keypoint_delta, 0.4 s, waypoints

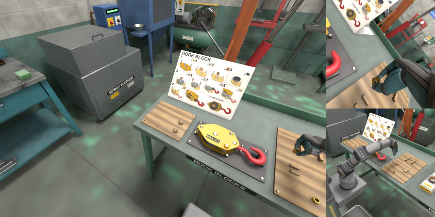R 526 492 272, 0 100 0, 32 0 95, 6, tips 13 27 104, 13 53 105, 5 37 53. Base. Camera 589, 0 69 72, 100 0 0

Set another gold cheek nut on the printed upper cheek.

R353492575511500504489500495t501514494i502485495m500500500 B500500500
